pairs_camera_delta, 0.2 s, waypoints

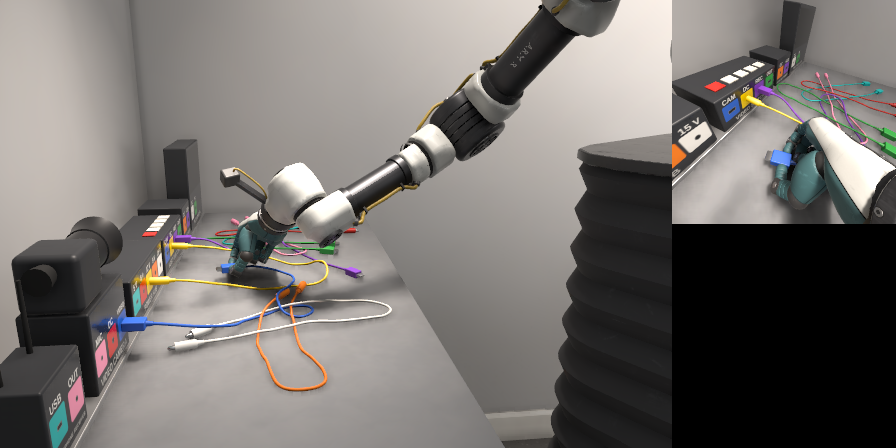R -188 88 974, -45 88 13, -23 -25 94, 7, tips 18 30 107, 18 61 108, 6 44 71, -10 40 63, -21 39 57. Base. Camera 1132, 0 -96 -26

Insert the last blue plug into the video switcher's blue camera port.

position x=-1 y=-19 z=-5 grip=-7 thumb thumb_x=+0 thumb_y=+6 thumb_z=-2 index index_x=+1 index_y=-6 index_z=-3 middle middle_x=+0 middle_y=+0 middle_z=-2 ring ring_x=+0 ring_y=+0 ring_z=-2 little little_x=+0 little_y=+0 little_z=-3 | base forward=+0 left=+0 turn_left=+0.0
